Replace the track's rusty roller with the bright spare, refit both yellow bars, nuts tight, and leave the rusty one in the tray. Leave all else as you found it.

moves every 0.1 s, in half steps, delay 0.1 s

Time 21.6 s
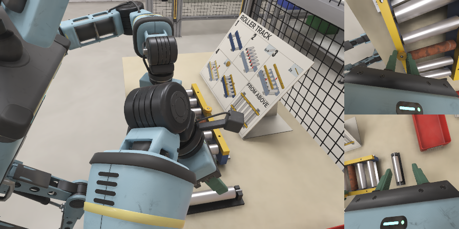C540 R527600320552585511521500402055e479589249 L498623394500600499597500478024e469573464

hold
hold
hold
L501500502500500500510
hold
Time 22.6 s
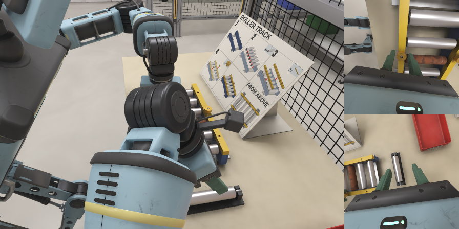C540 R527600320552585511521500402055e479589249 L498623394500600500600500501034e469572464

L501500502499608503500
L500500500498610501500
L500500500499612498500
L502500499499612498500e501502497
L500502500498612501500
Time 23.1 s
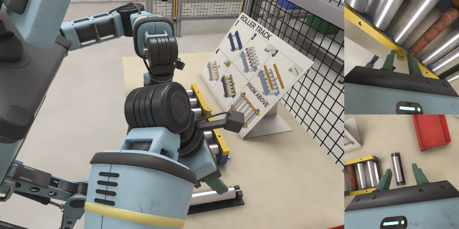C540 R527600320552585511521500402055e479589249 L498623394500600500555500416034e469575464

L500500500499612503500
L500500500498612501500
L500500500498612501500
L500500500500612500500e502506499
L500500500500614500500
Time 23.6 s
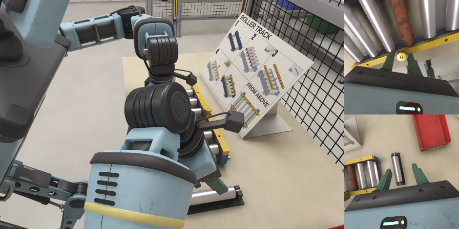C540 R527600320552585511521500402055e479589249 L498623394499600500456500410034e469577464

L500500500498612501500
L500498500498612501500e499502503
L500500500498612501500
L500500500498612501500
L500502500498612501500
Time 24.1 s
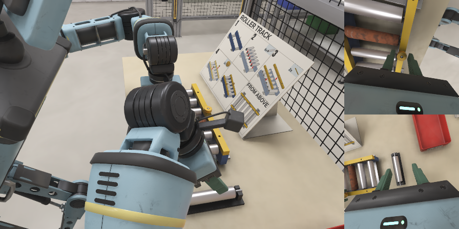C540 R527600320552585511521500402055e479590249 L498623394500600500400500493034e470578464

L500500500500612500500e501502497
L500500500500612500500
L500500500498612501500
L500500500498612501500
L500500500500612500500e501500497
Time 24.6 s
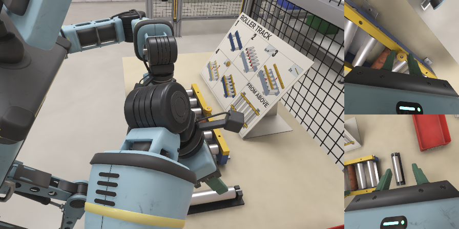C540 R527600320552585511521500402055e479590249 L498623394500600500443501582034e470581464

L500500500500612500500
L500500500500612500500
L500500500498612501500
L499500498499612503500
L500500500501612502500e501500497
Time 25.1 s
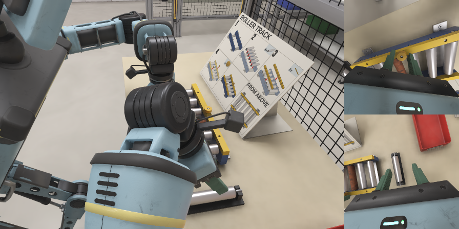C540 R527600320552585511521500402055e479590249 L498623394500600499542500591034e470582464

L500500500500606500500
L500500500500566500500
L500502500500524500500
hold
L500500500500500500481
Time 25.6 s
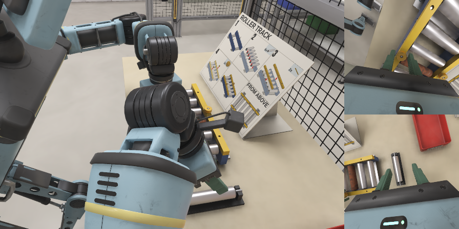C540 R527600320552585511521500402055e479589249 L498623394500600500587500550034e470583463

hold
hold
hold
L500498500500492500500
L500498500500454500500
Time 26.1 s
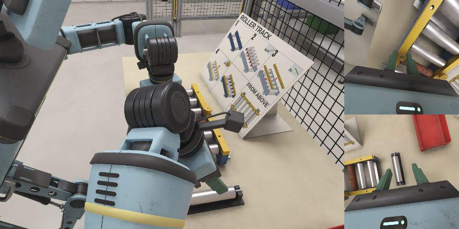C540 R527600320552585511521500402055e479589249 L498623394500600500586500551024e470583463

L500498500500412500500
L500498500502392499500e499490503
L500498500502388499500
L500498500502386499500
L500498500502388499500
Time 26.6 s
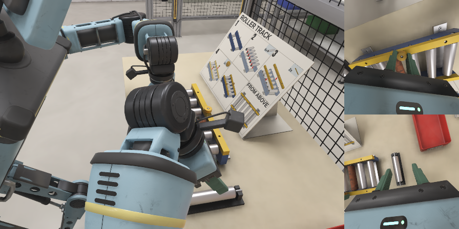C540 R527600320552585511521500402055e479589249 L498623394500600500519500598024e470582463

L500498500502388499500
L500498500502388499500e499488503
L500498500502386499500
L500498500504386499500
L499498498504388499500
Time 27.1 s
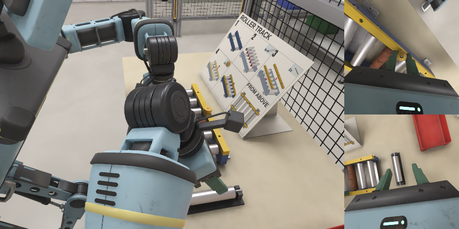C540 R527600320552585511521500402055e479590249 L498623394500600499425500566024e470580464

L499498498502388499500
L501498497500388500500
L501498497500388500500e499486498
L501498497502388499500
L501498497502386499500
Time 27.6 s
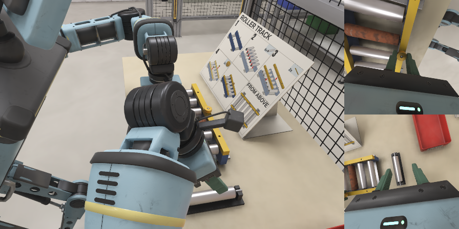C540 R527600320552585511521500402055e479589249 L498623394500600500405500469024e470579464

L502498499502386499500
L502498499501388497500
L502500499501388497500
L502500499501388497500e498484501
L502500499502386499500
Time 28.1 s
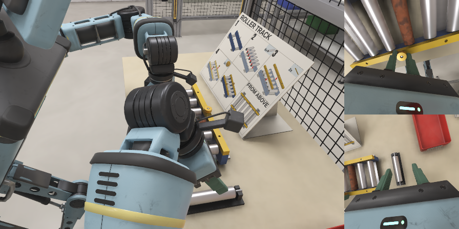C540 R527600320552585511521500402055e479589249 L497623394499600500478500402024e470577464

L502500499502386499500
L502500499504388499500
L502500499504388499500
L502500499502388499500
L503500501502388499500
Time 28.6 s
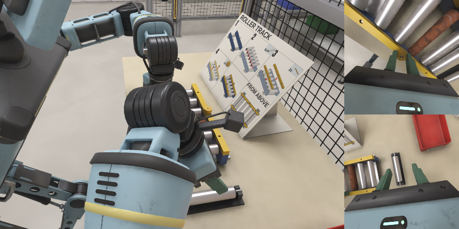C540 R527600320552585511521500402055e479589249 L497623394500600499573500432024e469574464

L503500501502386499500e498486501
L503500501502394499500
L501500502503434501500
L501500502503476501500
hold
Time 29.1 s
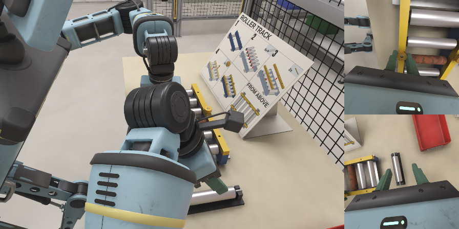C540 R527600320552585511521500402055e480590249 L498623394500600499600500507024e469572464

hold
L501500502500500500510
hold
L500500500
hold
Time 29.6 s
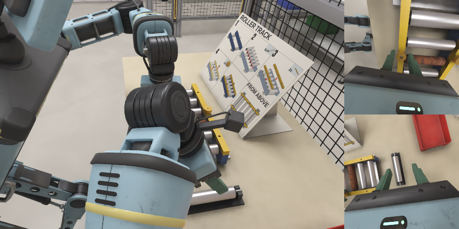C540 R527600320552585511521500402055e480590249 L498623394500600499600500507034e469572464

L499500498501508502500
L500500500500546500500
L500500500500588500500
L500500500498608501500e501502497
L500500500498612501500
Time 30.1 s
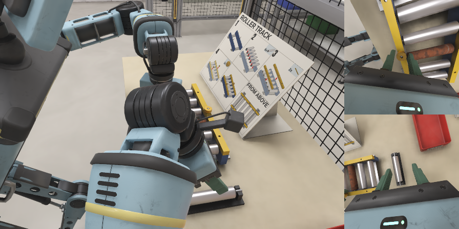C540 R527600320552585511521500402055e480590249 L498623394500600500594500465034e469573464

L500500500498612501500
L500502500500612500500
L500500500500612500500
L500500500498612501500
L500500500498610501500e500502500
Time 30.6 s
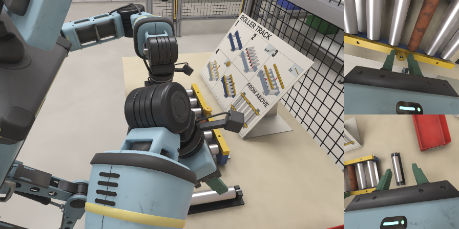C540 R527600320552585511521500402055e479590249 L498623394500600500517500401034e469575464

L500500500498612501500
L500500500500612500500
L500500500498612501500
L500500500498612501500
L501500502498612501500e500504500
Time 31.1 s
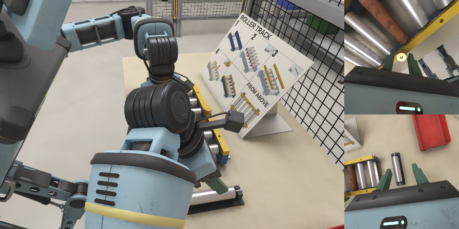C540 R527600320552585511521500402055e479589249 L498623394500600500424500435034e470578464

L500500500500612500500
L500500500500612500500
L500500500498612501500
L500500500498612501500
L500500500498612501500e500502500
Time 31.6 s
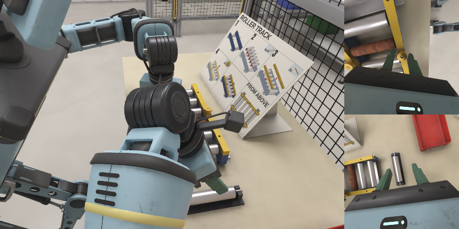C540 R527600320552585511521500402055e479589249 L498623394500600500405500532034e470580464

L500500500500612500500
L500500500500612500500
L500500500501604502500
L500500500500566500500
L499500498498524501500
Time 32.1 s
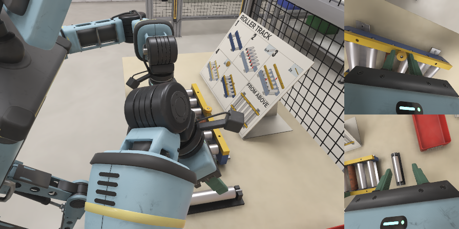C540 R527600320552585511521500402055e479590249 L498623394500600500474500596034e470581463

L500500500
L500500500500500500481
hold
hold
hold
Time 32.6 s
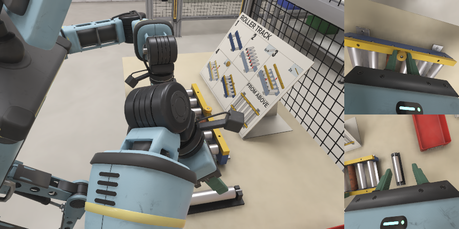C540 R527600320552585511521500402055e479589249 L498623394500600500479500598025e470582463

L500500500500492500500
L500500500500454500500e499490503
L500500500502412499500
L500500500502392499500
L500500500502388499500
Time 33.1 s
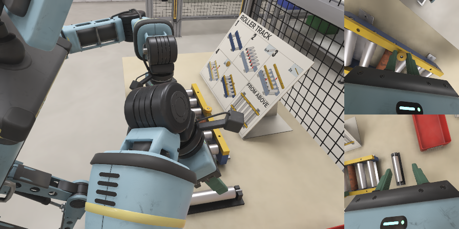C540 R527600320552585511521500402055e480590249 L498623394500600500439500579025e470580464

L500500500502388499500
L502500499502388499500
L502500499500388500500e499488498
L502500499500388500500
L502500499502388499500
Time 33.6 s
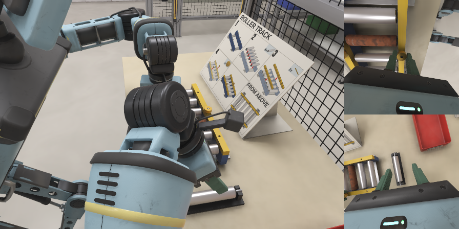C540 R527600320552585511521500402055e480590249 L498623394500600500401500488024e470579464

L502500499502388499500
L502500499502388499500
L502500499501388497500
L502500499501388497500e498486501
L502500499502388499500
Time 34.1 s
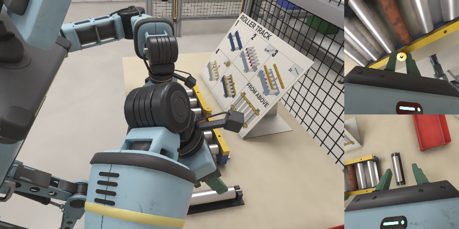C540 R527600320552585511521500402055e479590249 L497623394500600500459500409024e470578464

L502500499502388499500
L502498499504388499500
L502498499504388499500
L502496499502388499500e499486498
L502496499502388499500
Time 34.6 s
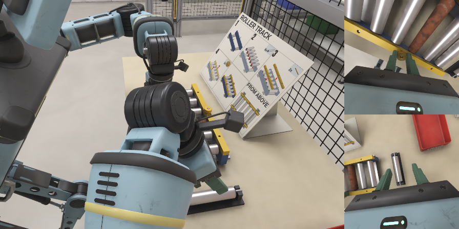C540 R527600320552585511521500402055e479589249 L498623394500600500558500419024e469575464

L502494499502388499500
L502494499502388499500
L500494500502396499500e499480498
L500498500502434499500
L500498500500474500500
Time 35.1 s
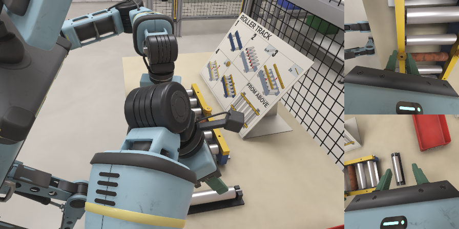C540 R527600320552585511521500402055e479590249 L498622394500600500600500502024e469572464

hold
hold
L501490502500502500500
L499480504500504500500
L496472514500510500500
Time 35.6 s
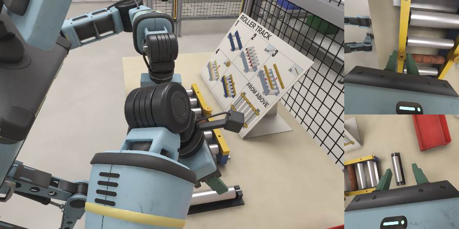C540 R527600320552585511521500402055e479590249 L498620394500600500600500507025e469570464

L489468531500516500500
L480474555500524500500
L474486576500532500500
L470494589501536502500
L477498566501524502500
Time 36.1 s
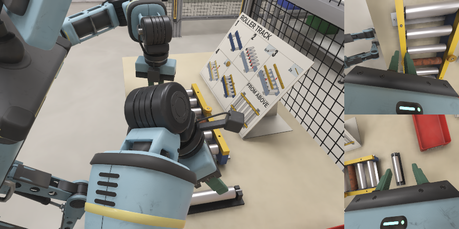C540 R527600320552585511521500402055e479590249 L493614407500600500599499486015e462569473

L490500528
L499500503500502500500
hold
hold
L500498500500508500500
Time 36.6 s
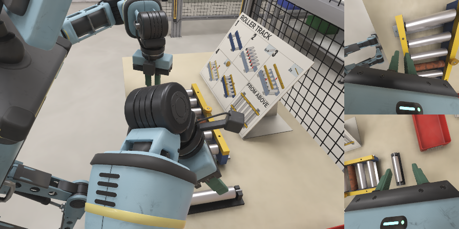C540 R527600320552585511521500402055e479590249 L491614413500600500598500478015e456571480

L501494497500518500500
L502494493500526500500
L503496491500532500504
L505498488500536500500
L506498486500538500503
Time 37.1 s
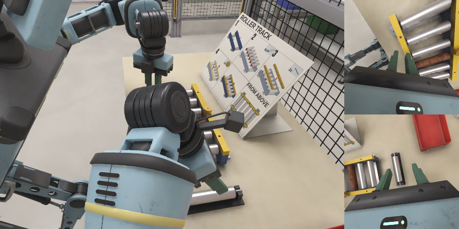C540 R527600320552585511521500402055e479590249 L491613412500600500591500458019e457571479

L506498486500538500500
L506500486500538500500
L505500484498538501500
L505500484498538501505
L505500484500538500500
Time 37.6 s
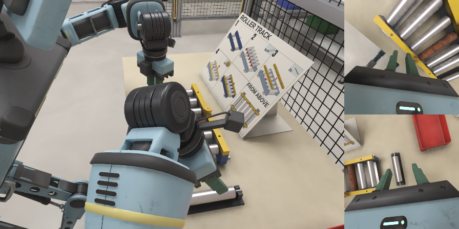C540 R527600320552585511521500402055e479590249 L493613408500600499570500429027e460572476

L505500484500538500503e512498486
L505500484500536500500e510496486
L505500484500536500500e510498486
L506500486500538500500
L506500486498538501505
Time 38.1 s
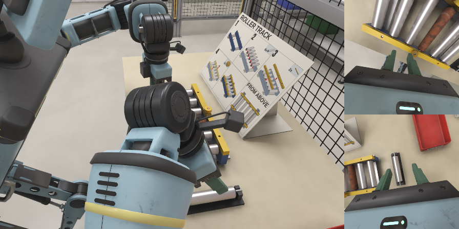C540 R527600320552585511521500402055e479589249 L494613403500600500541500409030e463572472

L505500484498538501500
L505500484500538500500
L506500486500538500500
L506500486500536500505
L506500486500536500500
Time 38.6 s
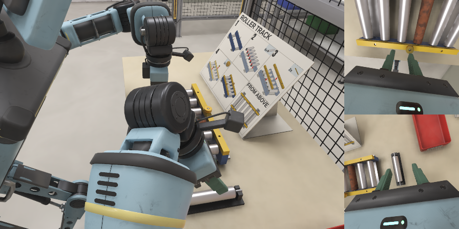C540 R527600320552585511521500402055e479589249 L496613399499600500506500400040e466573468

L505500484500538500503
L505500484500538500500
L505500484497538499500
L504502486497538499500e505496490
L503506491500538500500
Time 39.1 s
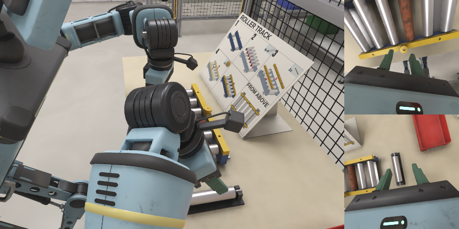C540 R527600320552585511521500402055e479589249 L497613395500600500471500404043e469574464

L502510493500536500500
L501512496500534500500
L501510497500528500500
L500508500500522500500
L500506500500512500500
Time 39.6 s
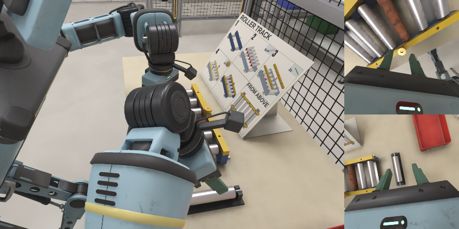C540 R527600320552585511521500402055e479590249 L498615394500600500444500417043e470575463

hold
hold
hold
L500510500
L498520501
L498526501
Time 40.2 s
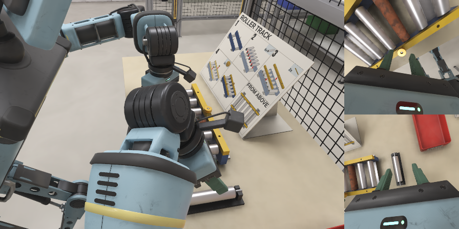C540 R527600320552585511521500402055e479590249 L498617394500600500441500419043e470576463

L500526500
L500520500
L500514500
hold
hold
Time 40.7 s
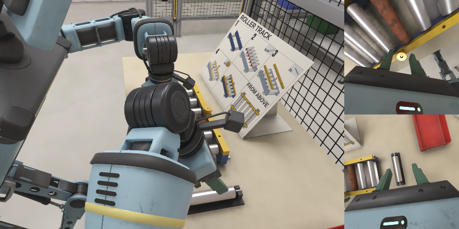C540 R527600320552585511521500402055e479590249 L497623394500600500441500419043e470579464

L500500500500500500472
hold
hold
hold
hold
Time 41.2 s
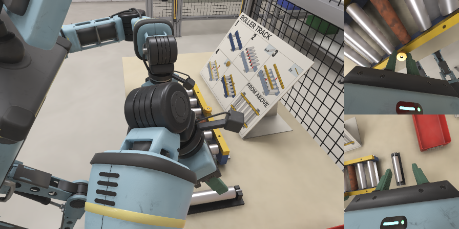C540 R527600320552585511521500402055e479590249 L498623394500600500441500419025e470579464

hold
L500500500500456500500
L500498500500414500500
L500498500500396500500
L500496500502392499500e499490503
L500496500502390499500
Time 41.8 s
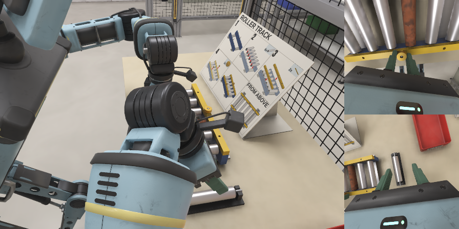C540 R527600320552585511521500402055e479590249 L497623394500600500496500400026e470579464

L500496500502390499500
L501494502502392499500
L501494502502398499500e498486501
L500498500502436499500
hold
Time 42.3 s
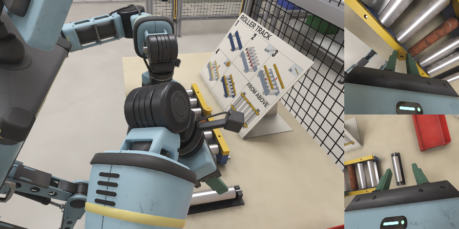C540 R527600320552585511521500402055e480590249 L497622394500600500578500438025e469577464

hold
hold
L500490500
L499480504500502500500
L495472516500510500500
L490470533500516500500
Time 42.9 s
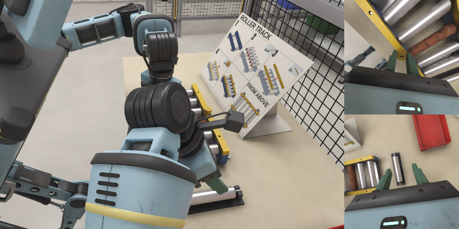C540 R527600320552585511521500402055e480590249 L497620394500600500580500441025e469575464

L482474554500524500500
L474482576500532500500
L468492590498536501500
L466498597499536503500e430508577
L467500599501536502500e425506573
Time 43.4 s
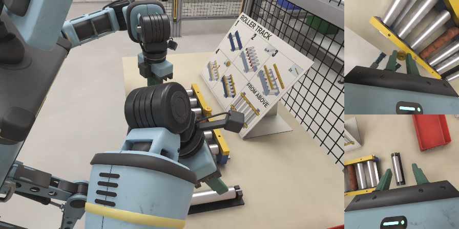C540 R527600320552585511521500402055e479590249 L492614410500600500564499423025e459575477

L467500599500536500500e417508569
L467500599500536500500
L466498597500536500500
L467504595501536502500
L469510588500536500500
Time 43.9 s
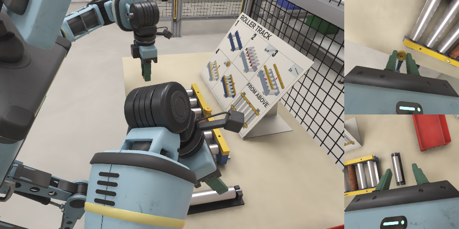C540 R527600320552585511521500402055e479589249 L482614437500600499535499406025e437578495

L476530571500536500500
L482552550500536500500
L491574526500536500500
L498586507500534500500
L500580500500526500500
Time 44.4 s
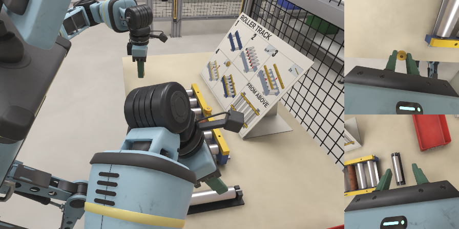C540 R527600320552585511521500402055e479589249 L476625453500600500502500400025e419583502

L500564500500518500500
L498540501
L500522500499504498500
L500510500
L500504500500500500500
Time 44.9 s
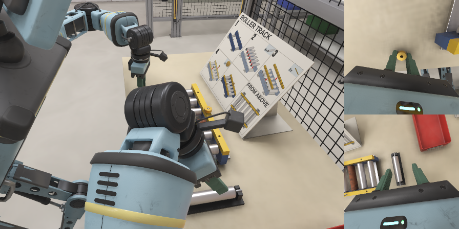C540 R527600320552585511521500402055e479589249 L476640453500600500487500401025e418587502

hold
hold
L500504500500500500520
hold
hold
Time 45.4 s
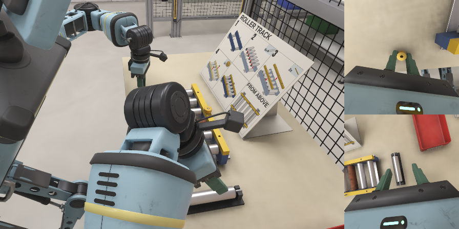C540 R527600320552585511521500402055e479589249 L476640453500600500487501401027e418587502

hold
hold
hold
L500480500500502500500e502490499
L500460500500506500500e504482499
L500438500500514500500
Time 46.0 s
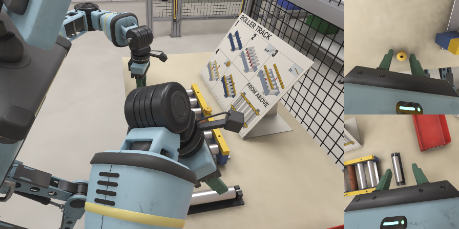C540 R527600320552585511521500402055e479589249 L476639453500600500486500401045e418586502

L502420499500520500500
L507412496500526500500
L513416489501530502500
L527436474501532502500
L546458460500532500500
